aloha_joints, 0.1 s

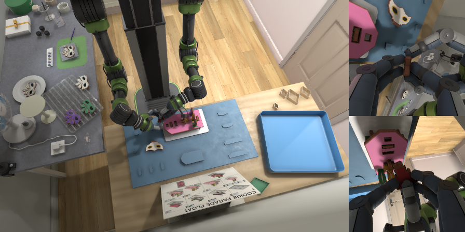R joints -4 12 110 41 -92 -158, 493 -30 206, -35 65 -67, -94 -27 22, 20, tips 0 -22 146, 12 15 149, -12 16 146. L joints -6 0 116 72 -74 125, 488 -15 205, 13 -66 -74, 27 -70 67, 6, tips 0 12 145, 12 -11 146, -12 -11 147. Torso joints 703. Base. Camera 904 -37 1172, -38 8 -92, 23 97 -1
[-0.111, -0.007, 2.026, 1.265, -1.288, 2.176, 0.05, 0.000, 0.012, 0.145, 0.012, -0.011, 0.146, -0.012, -0.011, 0.147, -0.062, 0.203, 1.922, 0.708, -1.599, -2.758, 0.16, 0.000, -0.022, 0.146, 0.012, 0.015, 0.149, -0.012, 0.016, 0.146, 0.703, 0.000, 0.000, 0.000]

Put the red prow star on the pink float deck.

[-0.110, -0.007, 2.028, 1.265, -1.288, 2.178, 0.00, 0.000, 0.008, 0.143, 0.012, -0.008, 0.146, -0.012, -0.006, 0.145, -0.060, 0.203, 1.923, 0.708, -1.601, -2.758, 0.17, 0.000, -0.023, 0.146, 0.012, 0.017, 0.149, -0.012, 0.018, 0.147, 0.703, 0.000, 0.000, 0.000]
